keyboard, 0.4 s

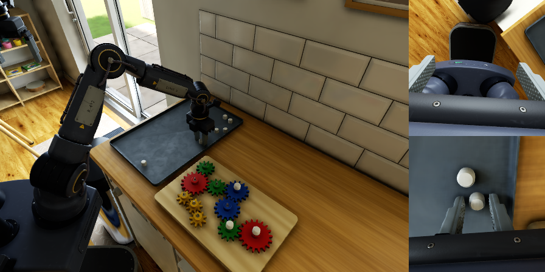R -27 698 742, 0 100 0, 72 0 -70, 32. L -600 341 755, 0 100 0, 100 0 1, 110. Base. Camera 1627, -1 67 74, 100 2 0

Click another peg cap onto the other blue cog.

R> x32
